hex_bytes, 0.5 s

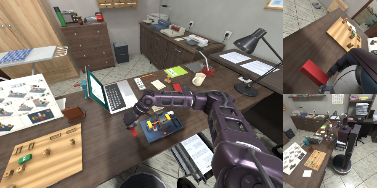R -53 507 245, -1 100 1, -92 0 -40, 7, tips 13 25 104, 13 52 106, 6 38 53, -8 35 47, -18 35 43. Base. Head -13 46. Camera 614, 0 72 70, 100 0 0

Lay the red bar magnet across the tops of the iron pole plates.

7FC7FE802800800800FFF8008008008008008008008008008008008008008008008F457D85B800800
